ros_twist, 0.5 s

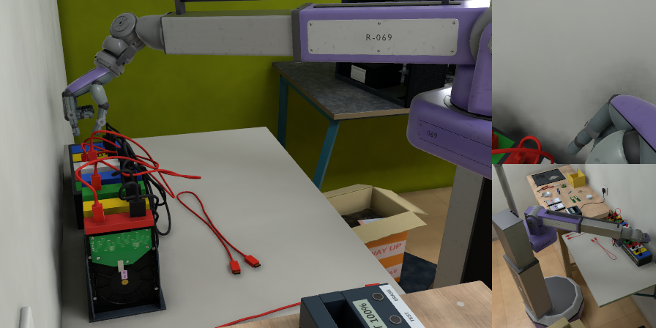R 588 -565 154, 14 35 -93, 96 -27 4, 9, tips 15 27 122, 15 66 123, 6 36 86, -9 31 78, -18 32 70. Base. Camera 949 521 604, -52 -74 -43, -82 57 2

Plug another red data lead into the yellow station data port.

twist: {linear: {x: -0.103, y: 0.001, z: 0.042}, angular: {x: 0.00, y: 0.00, z: 0.00}}
gripper: {position: 0.005}
thumb: {thumb_x: 0.000, thumb_y: 0.004, thumb_z: 0.001}
index: {index_x: 0.001, index_y: 0.003, index_z: 0.002}
middle: {middle_x: -0.002, middle_y: 0.000, middle_z: 0.000}
ring: {ring_x: 0.001, ring_y: 0.001, ring_z: 0.002}
little: {little_x: 0.001, little_y: 0.000, little_z: 0.002}
cmd_vel: {linear: {x: 0.000, y: 0.000}, angular: {z: 0.000}}
